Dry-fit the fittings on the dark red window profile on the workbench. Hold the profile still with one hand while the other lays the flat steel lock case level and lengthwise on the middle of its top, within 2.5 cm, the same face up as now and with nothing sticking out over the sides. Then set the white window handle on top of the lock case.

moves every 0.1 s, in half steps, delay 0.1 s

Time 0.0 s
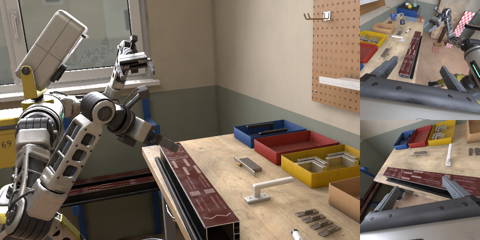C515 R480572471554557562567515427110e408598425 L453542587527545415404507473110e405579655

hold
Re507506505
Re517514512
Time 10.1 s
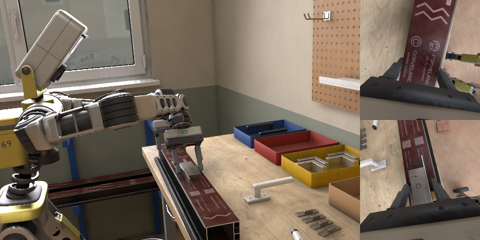C515 R498605496513582445403500476058e457549463 L482614559508594468403500477078e427583625

R511448504503486500500e483448504
R522460495504474502500
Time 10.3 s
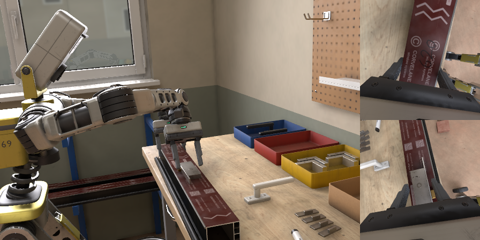C515 R498600496514582445403500475058e456544464 L482614559508594468403500477078e427583625

R534474488504466502500
R540482483506462501500
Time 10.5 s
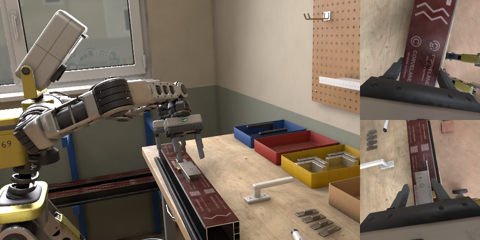C515 R500595496518583448406500467058e454540463 L482614559508594468403500477078e427583625

R543488481506462501500
R545492479504460502500
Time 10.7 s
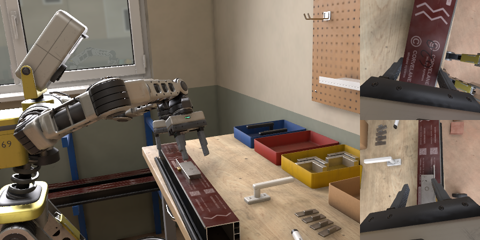C515 R504594494525584452411500454058e452540460 L482614559508594468403500477078e427583625

R545494479504460502500
R545496479505462503500
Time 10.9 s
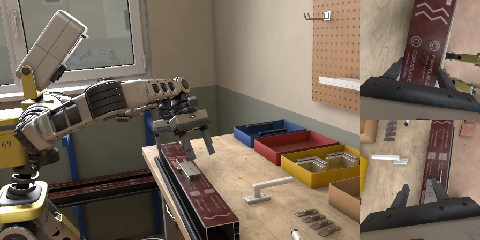C515 R509593492531585458419500441058e451541456 L482614559508594468403500477078e427583625

R545498479504462505500
R542500479502460503500
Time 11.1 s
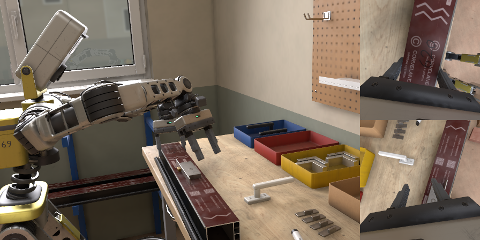C515 R514592490535587464428500430058e450542453 L482614559508594468403500477078e427583625

R542500479502460503500
R542500479502460503500
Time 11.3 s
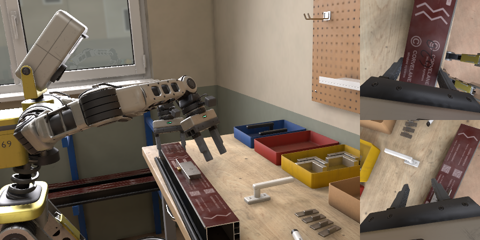C515 R518592488538587470439500421058e449544451 L482614559508594468403500477078e427583625

R542502479502462503500
R542504479502462503500
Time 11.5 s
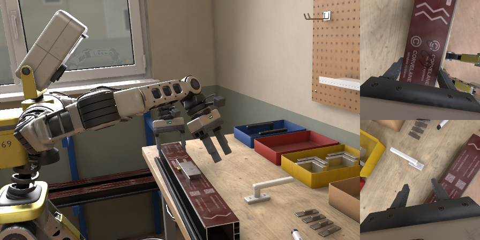C515 R523592486541588477452500412058e448545449 L482614559508594468403500477078e427583625

R542504482502460506500
R541506480501460504500
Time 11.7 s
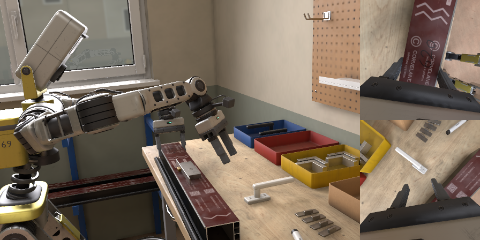C515 R528593483542589484464500407058e448547448 L482614559508594468403500477078e427583625

R541508480501460504500
R539512482501460504500
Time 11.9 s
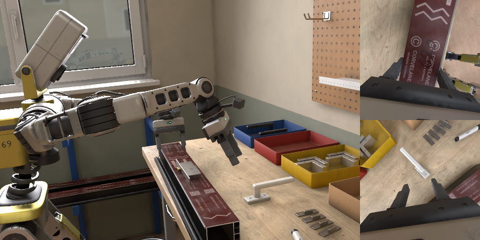C515 R532593481542590491479500402058e448548448 L482614559508594468403500477078e427583625

R540514486501460504500
R538518487498462504500
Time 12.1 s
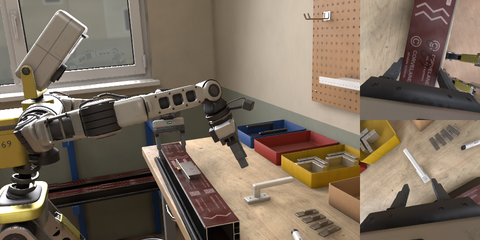C515 R536594479541591498493500400058e449550448 L482614559508594468403500477078e427583625

R535526490498462504500
R529532495498462504500
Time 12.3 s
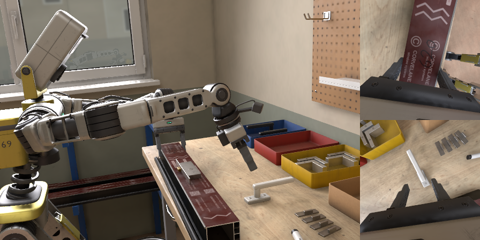C515 R541596478540592503507500400058e452552451 L482614559508594468403500477078e427583625

R522536498500470503500
R515534503500480503500
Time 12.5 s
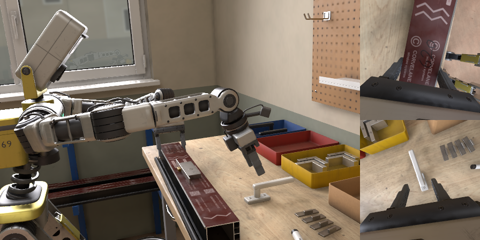C515 R544600477537593508521500402058e454554454 L482614559508594468403500477078e427583625

R507522502498490501500
R503508500
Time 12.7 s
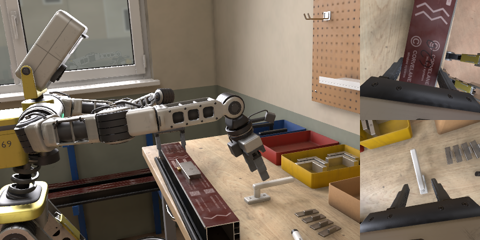C515 R546604477535593511529500404058e456557457 L482614559508594468403500477078e427583625

R500500500
hold
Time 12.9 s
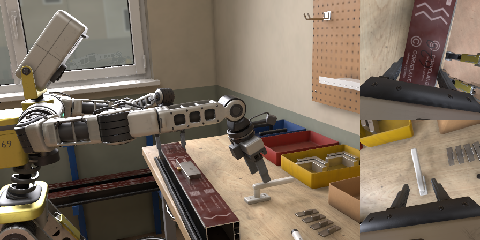C515 R546605477535593511531500405058e456557457 L482614559508594468403500477078e427583625

R500502500
R506518501
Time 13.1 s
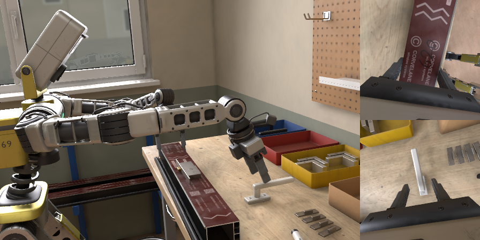C515 R546605478535593511531500405058e456557457 L482614559508594468403500477078e427583625

R512536503
R515544506
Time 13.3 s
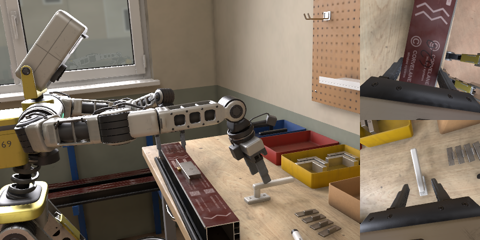C515 R546606478535593511530500405058e456558458 L482614559508594468403500477078e427583625

R514544504
R511536504
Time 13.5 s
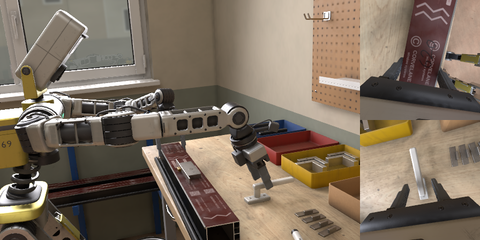C515 R548611478535593511530500405058e458560460 L482614559508594468403500477078e427583625

R508524501
R506512501
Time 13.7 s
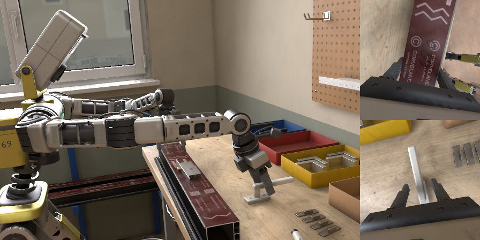C515 R550615479535593511530500405058e459563463 L482614559508594468403500477078e427583625

hold
R500500500
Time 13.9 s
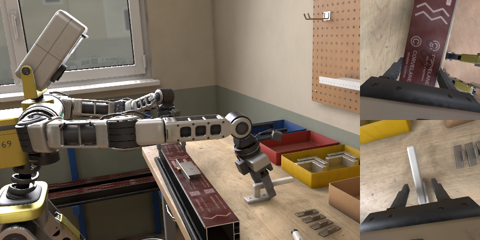C515 R550616479535593511530500405058e459563463 L482614559508594468403500477078e427583625

R500498500500500500460
R500498500500500500460
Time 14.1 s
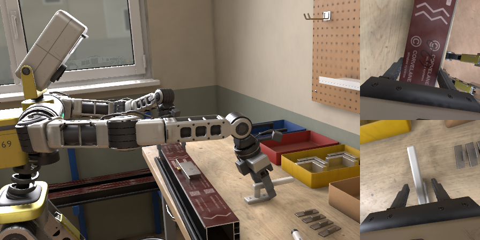C515 R550617479535593511530500405058e459563463 L482614559508594468403500477078e427583625

R500500500500500500460
R499500498500500500481
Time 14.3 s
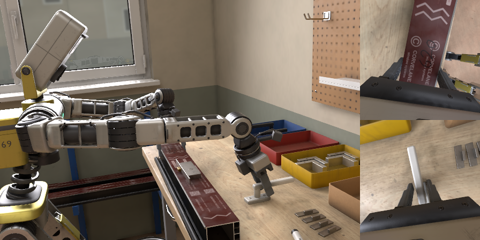C515 R550616479535593511530500405019e459563463 L482614559508594468403500477078e427583625

hold
hold
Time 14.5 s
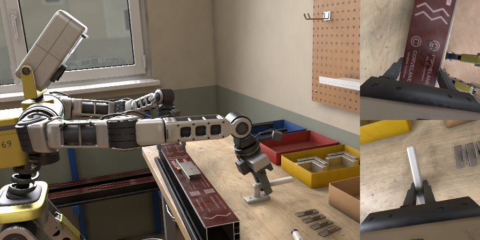C515 R550616479535593511530500405018e459563463 L482614559508594468403500477078e427583625

hold
hold
R500476500
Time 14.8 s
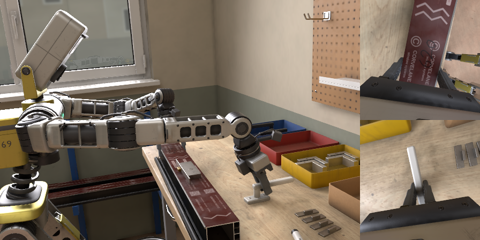C515 R550616479535593511530500405018e459563463 L482614559508594468403500477078e427583625

R502452499500502500500
R502438499502512499500
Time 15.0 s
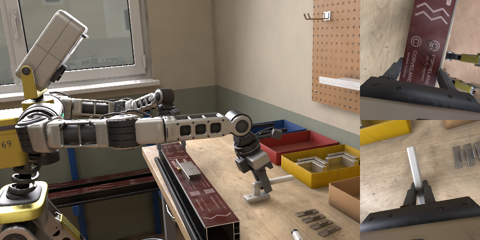C515 R550613479535593511530500405018e459562463 L482614559508594468403500477078e427583625

R502440499500524500500
R500442497500532500500
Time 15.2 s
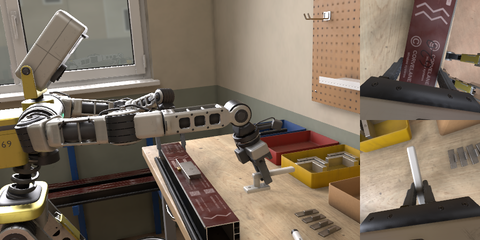C515 R550607478536593509525500403018e459560463 L482614559508594468403500477078e427583625

R497444500500538500500
R488446502500538500500
